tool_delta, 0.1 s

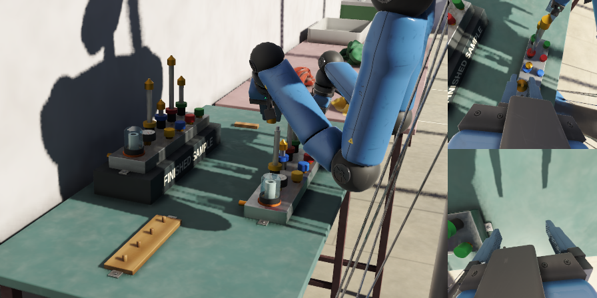R 307 592 1775, -13 99 4, 31 0 95, 94. L 136 441 1441, 14 77 62, 97 0 -23, 24. Base. Camera 655, 1 35 94, 100 -3 0

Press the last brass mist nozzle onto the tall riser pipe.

R500500500 L505515510499501501478 B500500500
